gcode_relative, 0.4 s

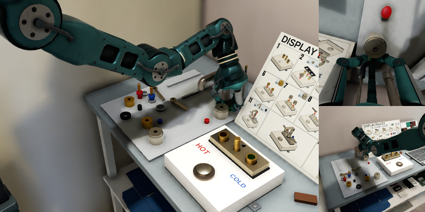R 627 -63 25, 17 4 -98, 37 93 10, 23, tips 0 -21 152, 17 10 153, -17 10 152. Base. Camera -131 -602 693, 52 61 -59, 74 -67 -4

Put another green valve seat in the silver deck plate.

G91 G1 X-2.4 Y0.6 Z-7.1 A-1.1 B1.8 C-0.2 S23.8
